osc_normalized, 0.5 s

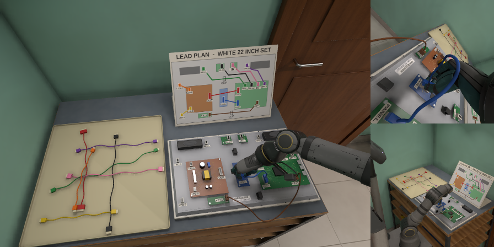R 473 188 906, 4 -7 -100, 2 100 -7, 4, tips 13 30 104, 18 47 106, 3 48 105. Base. Camera 208 414 1601, 58 -7 -81, -12 -99 0

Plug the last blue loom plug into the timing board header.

[-0.014, 0.005, 0.030, 0.011, 0.026, 0.000, 1.00, 0.000, 0.000, 0.000, 0.000, 0.000, 0.000, 0.000, 0.000, 0.000, 0.000, 0.000, 0.000]
